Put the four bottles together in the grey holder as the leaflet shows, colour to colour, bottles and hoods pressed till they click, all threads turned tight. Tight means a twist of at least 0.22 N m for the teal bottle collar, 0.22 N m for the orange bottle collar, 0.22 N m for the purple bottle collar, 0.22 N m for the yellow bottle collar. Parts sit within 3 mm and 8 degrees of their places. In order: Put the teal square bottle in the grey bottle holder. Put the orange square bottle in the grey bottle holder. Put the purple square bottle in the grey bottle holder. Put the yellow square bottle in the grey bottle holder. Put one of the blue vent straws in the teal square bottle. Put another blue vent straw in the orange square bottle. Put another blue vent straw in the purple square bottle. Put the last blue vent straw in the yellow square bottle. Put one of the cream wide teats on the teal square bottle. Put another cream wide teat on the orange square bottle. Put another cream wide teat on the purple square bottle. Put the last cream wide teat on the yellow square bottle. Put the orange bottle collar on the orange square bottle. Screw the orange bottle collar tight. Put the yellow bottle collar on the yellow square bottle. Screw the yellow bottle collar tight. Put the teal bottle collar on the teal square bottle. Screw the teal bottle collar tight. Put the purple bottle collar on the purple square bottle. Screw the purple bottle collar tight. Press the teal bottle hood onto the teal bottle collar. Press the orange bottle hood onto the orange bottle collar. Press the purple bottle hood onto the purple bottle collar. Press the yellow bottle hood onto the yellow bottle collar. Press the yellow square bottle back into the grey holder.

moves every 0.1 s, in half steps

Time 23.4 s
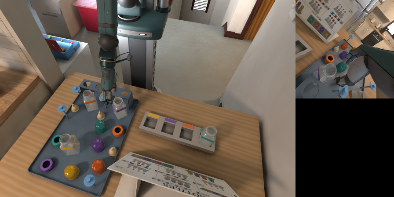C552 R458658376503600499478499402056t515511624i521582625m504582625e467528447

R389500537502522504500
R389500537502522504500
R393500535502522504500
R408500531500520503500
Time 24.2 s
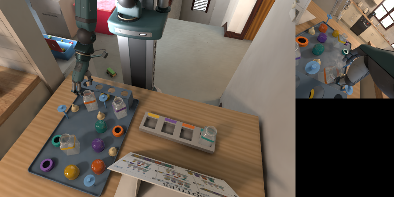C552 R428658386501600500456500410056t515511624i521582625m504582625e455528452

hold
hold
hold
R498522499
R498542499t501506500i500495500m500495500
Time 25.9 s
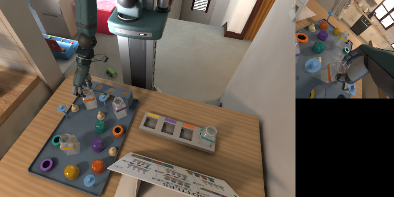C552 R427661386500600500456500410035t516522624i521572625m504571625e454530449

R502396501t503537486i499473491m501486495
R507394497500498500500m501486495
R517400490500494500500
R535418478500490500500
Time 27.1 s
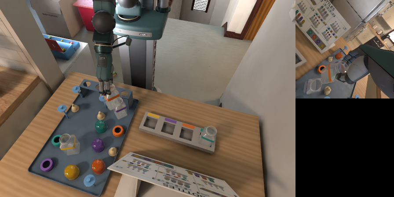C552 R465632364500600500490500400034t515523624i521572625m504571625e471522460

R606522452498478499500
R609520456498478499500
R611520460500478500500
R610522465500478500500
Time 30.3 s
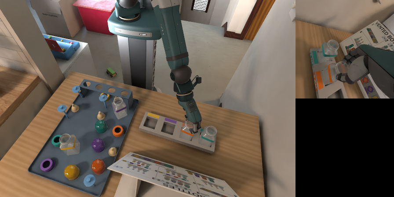C552 R547667345507600502532500405034t513522624i522572625m504571625e504554427

R497522500502514490500
R497528500502510494500t507538486
R497534500503506495500
R497534500504504498500
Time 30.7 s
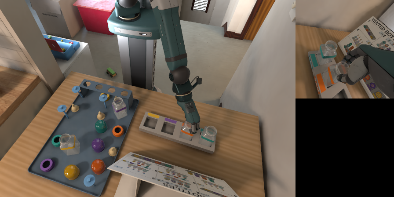C552 R548667344512599502526499403034t511522624i522570625m504571624e504555427

R496530502
R496518502
R496504502
R496498502
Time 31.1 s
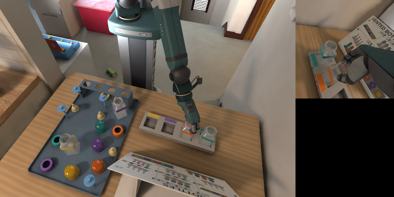C552 R548667344512599503526500403034t511522624i522571625m504571625e504554427

R496496502
R497496500
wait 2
Rt504520495i499487497m500492498
Rt501500500i500499500m500499500
Rt500498500i500502500m500502500
Rt500496500i500504500m500504500
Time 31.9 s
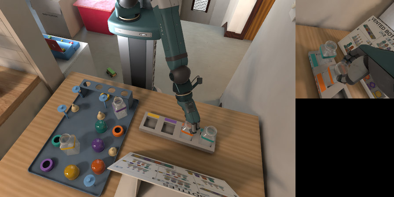C552 R548667344512599503526500403038t511520624i522573626m504573625e504554427

Rt501494500i499505500m500505500
Rt503496500i499505500m500505500
Rt503499500i499501500m500501500
Rt503501500m500499500
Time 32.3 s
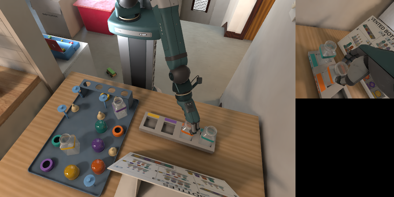C552 R547667344512599503525500403048t513516624i521578626m504578625e504554427

R496488502t502495500i500504500m500504500
R488466506500500500500
R469458513500504500500t501496500
R446464521500506500500
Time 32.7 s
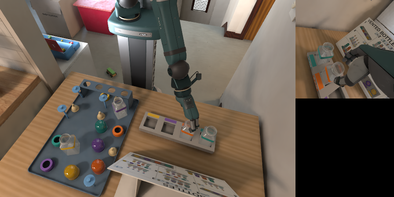C552 R544661346512599503524500403055t515512624i521582626m504582625e501549430

R424476528499508502500
R408490534500512503500
R400498538502514501500
R398500538500514503500
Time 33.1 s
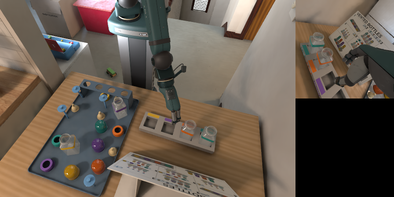C552 R525658353512599501516500401056t515512624i521582626m504582625e493540435

R396502537500514503500
R396502537500514503500
R396500537500516503500
R396500537500518503500
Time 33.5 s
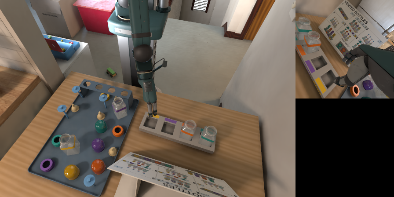C552 R503658362510599500504499400056t515512624i521582626m504582625e484534440

R396500537502518504500
R394500536502518504500
R396500537500520503500
R396500537500522503500
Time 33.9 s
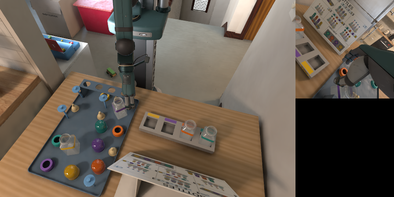C552 R481658370509600499490499401056t515512624i521582626m504582625e475530445

R409502532502518501500
R434500522502514501500
R456500513502510501500
R478500507
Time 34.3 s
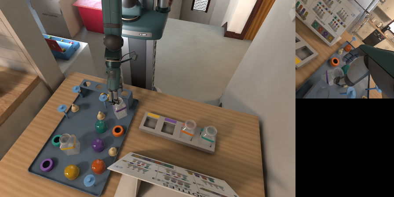C552 R467658375508600498479500402056t515512624i521582626m504582625e470528447

hold
hold
hold
R497522500
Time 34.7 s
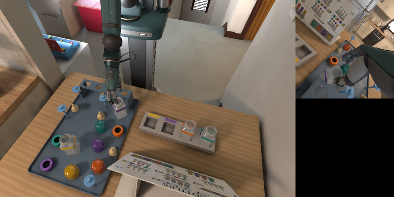C552 R466658375508600498478500402056t515512624i521582626m504582625e469528447

R496544499t500506500i500495500m500495500
R498548496
R501540498t500506500i500495500m500495500
R502522501t500504500i500495500m500495500
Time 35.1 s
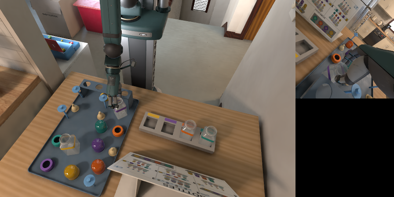C552 R466668375508600499478501402044t515517624i521577626m504577625e468534439

R499506502t500503500i500495500m500495500
Rt500503500i500494500m500495500
Rt500504500i500494500m500495500
Rt500499500i500500499m500495500
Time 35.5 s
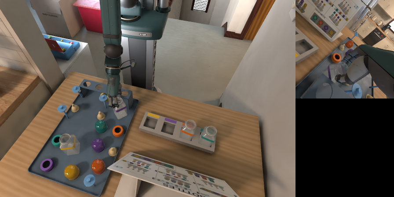C552 R466668375508600499478500402038t515518625i521572626m504571625e468534439

Rt500502500i500498499m499500500
R501500498499498502500t500507499i499495499m500500499
R502502494500490507500t501512498i499493499m500499499
R502502490502482511500t501510498
R502502490502478514500m500497500
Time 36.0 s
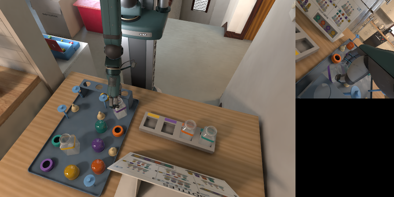C552 R466668374503600499485500401037t515520624i521571625m504571625e469535438

R503502492501478516500t500508499
R502502497500478514500
R503502500500480514500t500506499i500495499m500499499
R503502500501488508500t501502500i500499500
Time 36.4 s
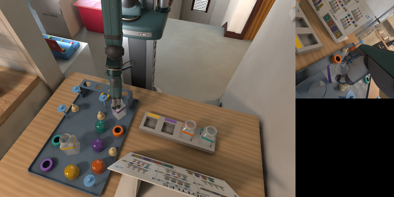C552 R466668373492600500502500400037t514519624i521571625m504571626e469535438

R501502498500496503500t501499500i500501500m500501500
R498500499t501497500i500503500m500503500
R497500500i500503500
Rt500501500i501500500m500495500
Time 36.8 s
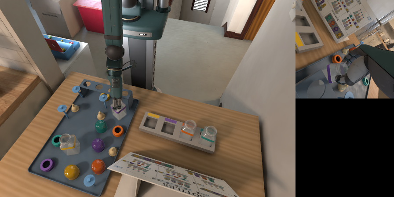C552 R466668373490600500504500400042t515516624i521574625m504574625e469535438

Rt500501500i501500500m500495500
Ri500501500m500495500
Rt500503500i499499500m500500499
Rt500508499i499496499m500499499
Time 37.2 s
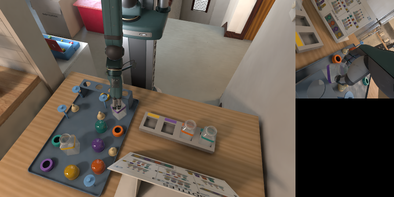C552 R466668373490600500504500400041t515516624i521574625m504570625e469535438

Rt500510499i500494499m500498499
Rt500508499
Rm501496499
Rm501495499
